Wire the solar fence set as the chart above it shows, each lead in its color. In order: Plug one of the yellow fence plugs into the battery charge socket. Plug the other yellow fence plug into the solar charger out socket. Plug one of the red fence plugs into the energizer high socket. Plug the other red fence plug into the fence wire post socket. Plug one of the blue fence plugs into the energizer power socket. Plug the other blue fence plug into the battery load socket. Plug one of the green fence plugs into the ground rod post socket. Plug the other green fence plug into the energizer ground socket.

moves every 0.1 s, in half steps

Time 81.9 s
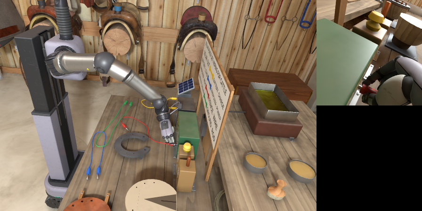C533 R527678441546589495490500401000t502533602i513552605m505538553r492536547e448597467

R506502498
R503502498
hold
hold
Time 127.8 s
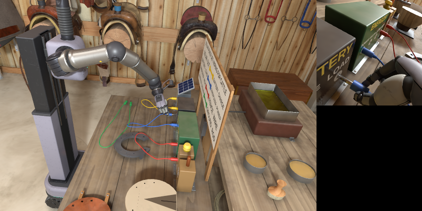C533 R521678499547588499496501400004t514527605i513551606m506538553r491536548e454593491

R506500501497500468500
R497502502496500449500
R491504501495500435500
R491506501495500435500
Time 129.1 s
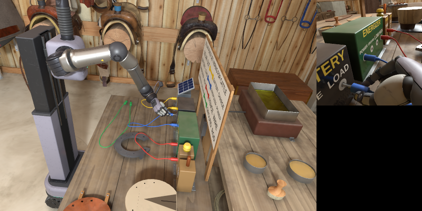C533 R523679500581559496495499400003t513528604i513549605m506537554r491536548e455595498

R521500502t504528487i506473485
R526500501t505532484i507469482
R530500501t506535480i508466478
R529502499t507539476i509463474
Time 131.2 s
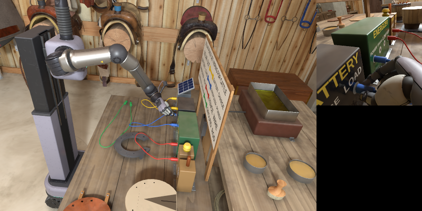C533 R529678500581559496496500400000t506533602i513552605m506538553r492536547e456598498

R532508497
R531508495
hold
R519508496
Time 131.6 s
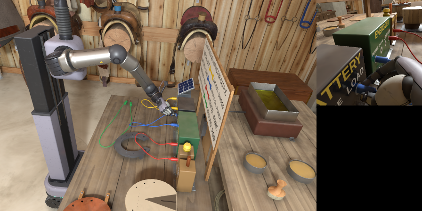C533 R530678500581559496495500400000t505533602i513552605m506538553r492536547e456599498

R513506494
hold
R513506494
hold
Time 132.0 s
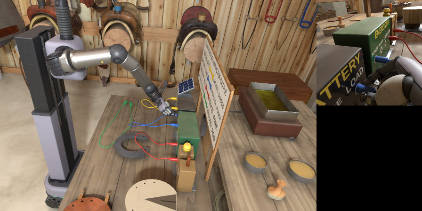C533 R530678500581559496496500400000t506532602i513552605m506538553r492536547e456599498

hold
Rt509530483i507466481
Rt503511496i502487496
Rt500499500i500501500
Rt501499500i500503500
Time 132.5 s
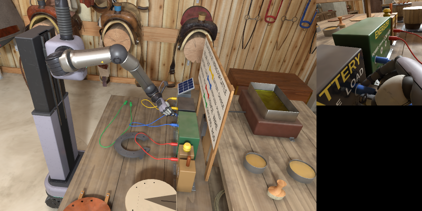C533 R530678500581559497496500400003t505529603i513552605m506538553r492536547e456598498

Rt501499500i500504500
Rt501498500i500506501
Rt504491500i500510501m500498503r500499504
Rt507490501i500513502m500499503r500498505
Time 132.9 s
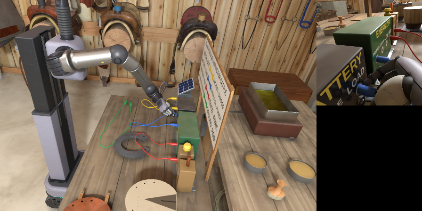C533 R530678500581559497496500400010t508524603i513554604m506537555r492535549e456599498

Rt506493501i500514501m500499506r500498506
Rt503498501i500514502m500500505r500499504
Ri500512502m500500505r500500504
Ri500510501m500500503r500500503
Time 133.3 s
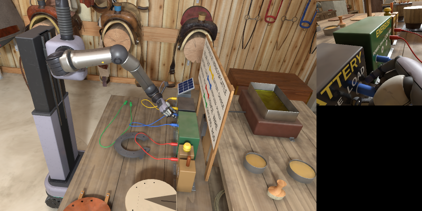C533 R530678500581559497496500400019t512519604i512564605m506536561r492534554e456599498

R508498497r500500503
R505492497i501506500
R498480497i501500500m500500501
R484464499i502496500r500501500
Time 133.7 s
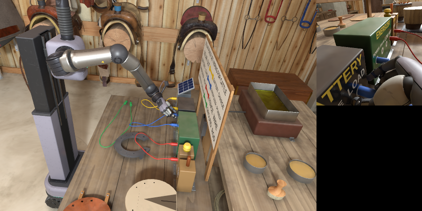C533 R530677499581559497496500400020t512519604i512568605m506536562r492534557e456598498

R471450501i501495500r500500499
R456444504i501495500
R449444504i500495500
R456456504t501500500
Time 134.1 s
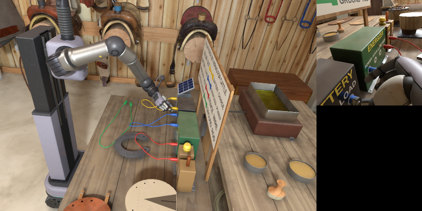C533 R523668500581559497496500400017t512519604i513562605m506536562r492534555e453588496

R467468501t502516496i502485496m500500498r500500499
R481484501t501500500i500498500m499500500r500501500
R491492501t501509498i501491498m500500499r500500499
Rt499492502i498506502m500500501r500500501
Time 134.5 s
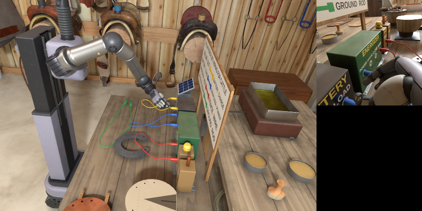C533 R520665500581559497496500400006t513527603i514553604m505536561r492534555e451584495

Ri499505501
Ri499506501
hold
B500493500
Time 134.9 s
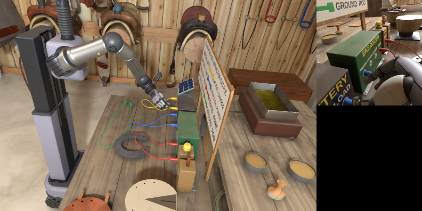C533 R520665500581559497496500400016t512520605i513559605m505536562r492534556e451584495

B500480500
B500464500
B500451500
B500442500
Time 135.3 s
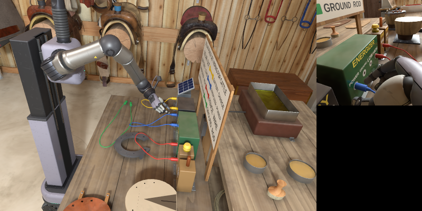C533 R519665485581559497496500400016t512519605i513559605m505536562r492534556e450584482

R498498497 B500437500
B500436500
B500439500
B499446500
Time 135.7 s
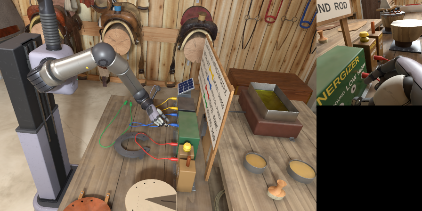C533 R518665459581559497496500400016t512519605i513559605m505536562r492534556e448584457

B499456500
B500468500
B500483500
hold
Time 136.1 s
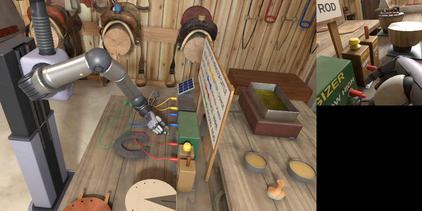C533 R517665447581559497496500400016t512519605i513559605m505536562r492534556e447584443

hold
hold
hold
hold
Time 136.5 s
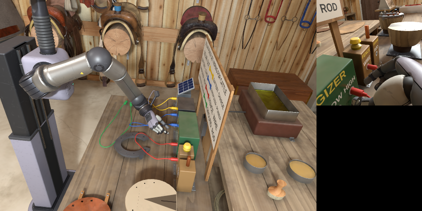C533 R517665448581559497496500400016t512519605i513559605m505536562r492534556e447584443

hold
hold
R496498505
R489494515
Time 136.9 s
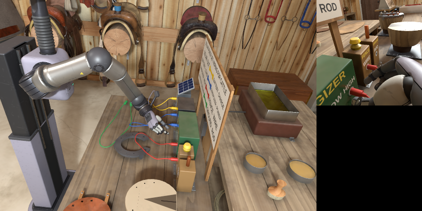C533 R516665448581559497496500400016t512519605i513559605m505536562r492534556e447584443

R478488528498498501500
R463488551493492505500
R449492570488486511500
R442498580482480516500
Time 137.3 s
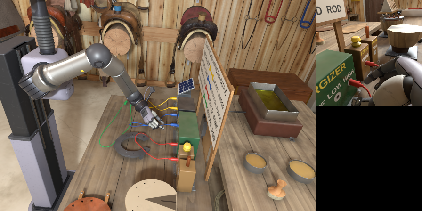C533 R510664457579562498501496400016t512519605i513559605m505536562r492534556e446582446

R440502584478476518500
R440504582478472521500
R440504582479470522500
R442502580482468523500
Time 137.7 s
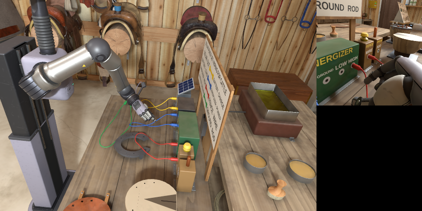C533 R500664471571571502519484403016t512519605i513559605m505536562r492534556e444579455

R442504580483468524500
R442504580485468523500
R443504579486466525500
R443506579487466524500e498500511
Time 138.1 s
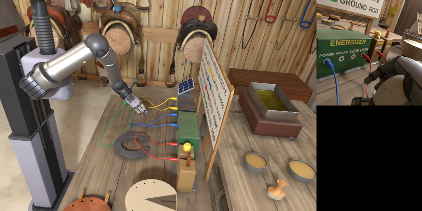C533 R489666485559580508540479411016t512519605i513559605m505536562r492534556e441577461

R443506579489464523500e503506505
R445506578489464520500e503506508
R445504578492462520500
R445504578495462521500
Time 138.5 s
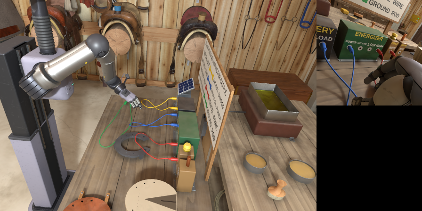C533 R479667498546588514561480423016t512519605i513559605m505536562r492534556e442578462

R445504578499462520500
R446506575503462518500
R446508575504460517500
R446510575508460514500e503510505
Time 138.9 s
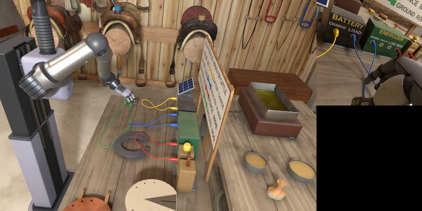C533 R469668512532592524578489439016t512519605i513559605m505536562r492534556e441577465

R446512575509458513500e515524497
R447514574510458510500e519530499
R450518575510458507500e516530506
R453526572512462506500e521544509
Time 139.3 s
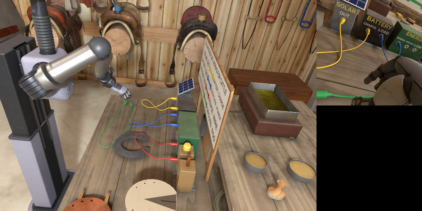C533 R460671525519592535592496460016t512519605i513559605m505536562r492534556e443582465

R459536571511466505500e529564506
R470540555508476504500e532578504
R483540539506486501500e528574502
R492528520503494500500e517550500
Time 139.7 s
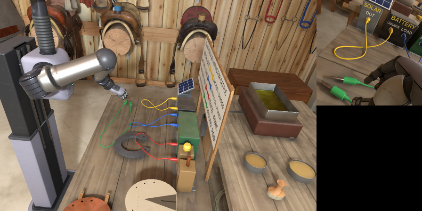C533 R455678534512590541596500473016t512519605i513559605m505536562r492534556e448593467

R499514508
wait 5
R500500500
hold
hold
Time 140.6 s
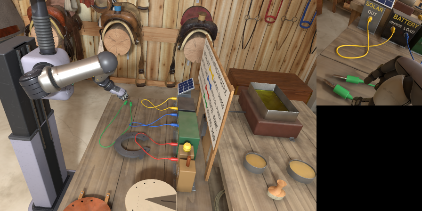C533 R455679535512590542596500473016t512519605i513559605m505536562r492534556e449596467

R503510505
R507518510e507528503
R509530516503500500500e511552502
R509536520504502499500e515568497
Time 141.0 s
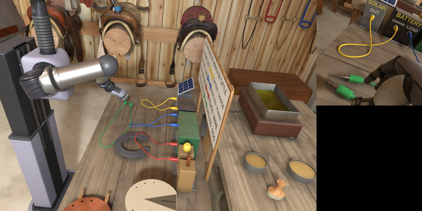C533 R456682537512590542596500473016t512519605i513559605m505536562r492534556e450600467

R511540522506502498500e512574499
R511538522e509570496
R507534517e504560499
R505530514502500499500e503548500
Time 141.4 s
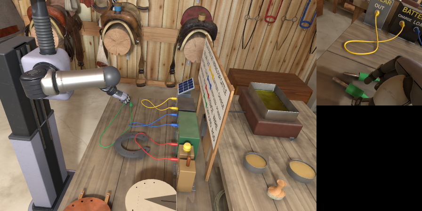C533 R458689540513589544596500472016t512519605i513559605m505536562r492534556e451612467

R501522509e500536500
R499516506e500528497
Re501522494
R500504500
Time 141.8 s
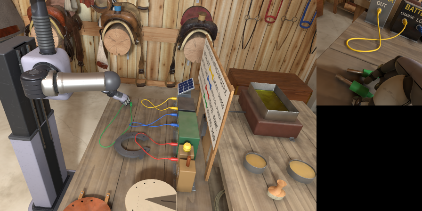C533 R458691541513589545596500472016t513520605i513559605m505536562r492534556e451617466

hold
hold
hold
R498504501500502500500t500506500i500496500
hold
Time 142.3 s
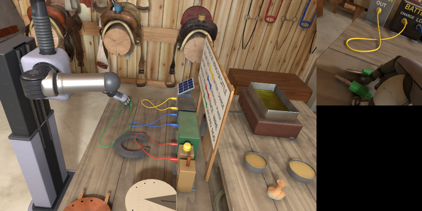C533 R458691541513589545596500472014t513520605i513557605m505536562r492534556e452618466

R497504502t500507500i500496500
R500504503500502500500t499506499i500496500
Rt499507499i500496500
Ri501495500
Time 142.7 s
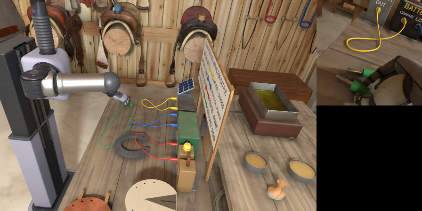C533 R458691541513588545596500471006t514526605i513553605m505536562r492534556e451618466

R500502500t499505500i501495500
Rt499500500i500498500
Rt499506498i500494498m500500499r500500499
R500500500t500511496i501489496m500500497r500500497
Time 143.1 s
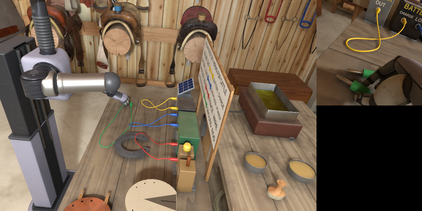C533 R458691541514588545596500471004t514527605i513551605m505536562r492534555e451618466

R501484494t501516494i503485494
R504464485m500500497
R513444459498504497500t500511497i501490497m500500497r500500498
R520432432495508493500t500506498i500494498r500500498
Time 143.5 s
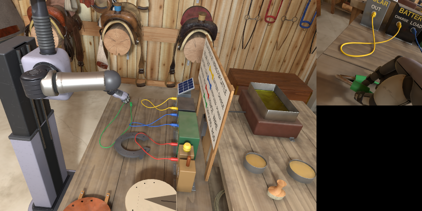C533 R460685537515589544595499470003t513528604i513551605m506537558r492534552e452615463

R526438408492516489500m500500497r500500498
R529448399491524484500t500507498i501492498r500500498
R529462396490530483500t501509497i501491497m500500497r500500498
R530470398488534484500t501511497i501489497r500500498
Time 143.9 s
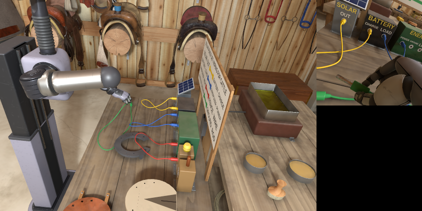C533 R465677520528589537590489457003t513528604i513551605m506537555r492534550e453606453

R531476395488536486500t501513496i502488496r500501498
R533480391487536489500t501514496i502487495m500501499
R535482387490536493500t502515495i503485494m500501499r500501499e497486436
R536484384492534496500t501513496i502487495m500501499r500501499
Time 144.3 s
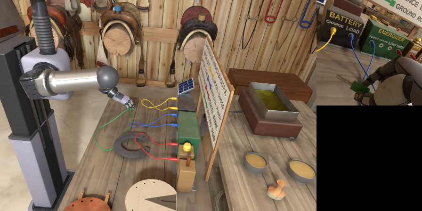C533 R471673500540589524578481440003t513528604i513550605m506538553r492535548e453602444

R536488381497534500500t501508498i501492498
R538488380502534503500t501507498i501494498
R539492379505534507500i501494498
R539492379507534507500m500500501
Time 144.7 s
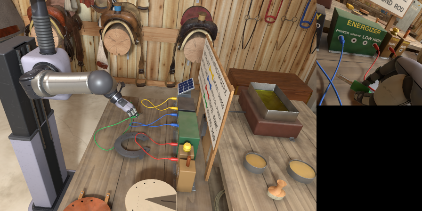C533 R478671479542589517565483426004t514528604i513551605m506538553r492536547e450599428

R538494377507534507500e458494395
R538496377509534506500
R540498376509534506500
R540500376509532506500
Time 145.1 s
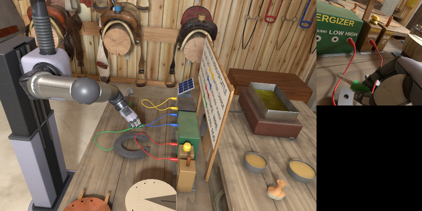C533 R485671458541590513549490414004t514528604i513551605m506538554r492536547e443598411

R538500377509532506500
R538500377508532504500
R538502377510532503500
R540502376511532502500e449516445
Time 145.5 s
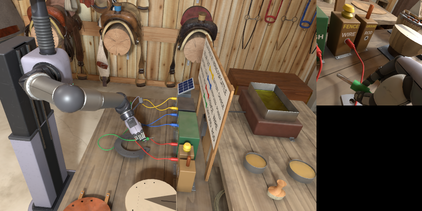C533 R492672436541591511532497405004t514528604i513551605m506538554r492536547e433599399

R541506378510534500500e454518452
R541506378509534499500
R540510383505536497500
R542512390504536495500
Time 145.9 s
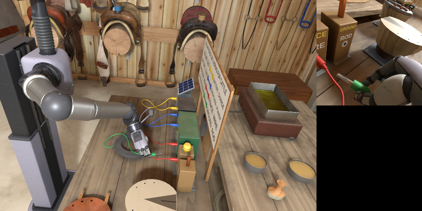C533 R500673415543590507512502401004t514528604i513551605m506538554r492536547e426602392

R545516397498534494500
R547522408497532495500
R545526432495522496500i501492498r500500501
R538526456498514497500t501509497i502490497
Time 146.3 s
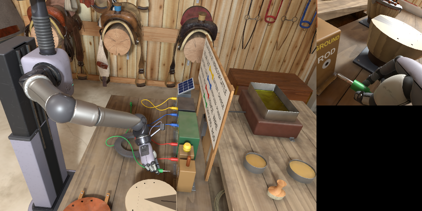C533 R508677399546589498495501400004t514528604i513551605m506538554r492536548e429604393

R525516480t501510497i502489496m500500499r500501500
R510506493499502498500t500509498i501491497
R501500502t500506498i500493498r500500499
hold
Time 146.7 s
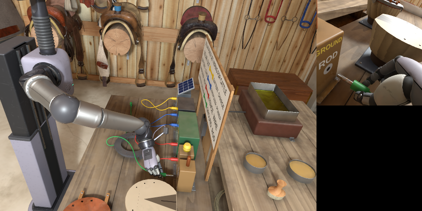C533 R510679397547588497494500400004t514528604i513551605m506538553r492536547e431606395

Rm500500501r500499500
Ri501493498
hold
hold
R498496504
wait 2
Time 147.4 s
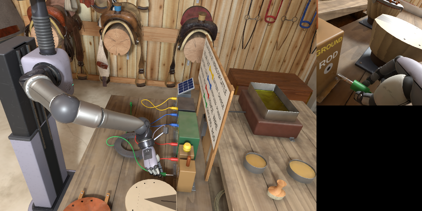C533 R510679398547588497494500400004t514528604i513551605m506538554r492536547e431606395

hold
R508496501
R517496500
R522496499
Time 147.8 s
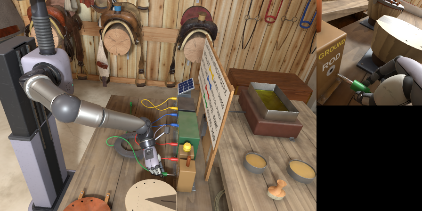C533 R512679398547588497494500400004t514528604i513551605m506538554r492536547e432606395

R520496501
R517496500
R517496500
R516498501499498496500
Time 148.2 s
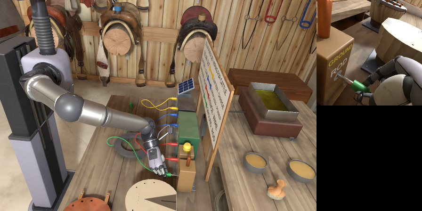C533 R515678397547588497494500400004t514528604i513551605m506538554r492536547e434606397

R513500501499498488500
R506502501498500470500
R497502500496500449500e477520475
R491504501495500435500
